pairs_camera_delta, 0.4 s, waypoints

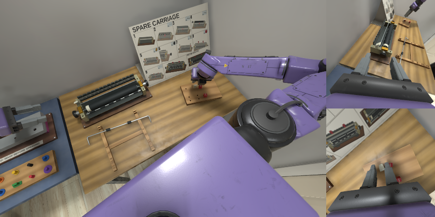R 179 -149 760, 0 7 100, 100 2 -1, 25. L -497 19 585, 67 -26 69, 63 69 -35, 56. Base. Head -36 63. Camera 1498, 0 -46 -89

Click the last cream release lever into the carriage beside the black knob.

R: position x=+1 y=+3 z=+6 rotation rx=+0.0 ry=+0.1 rz=+0.0 | L: position x=-1 y=+0 z=+0 | base forward=+0 left=+0 turn_left=+0.0
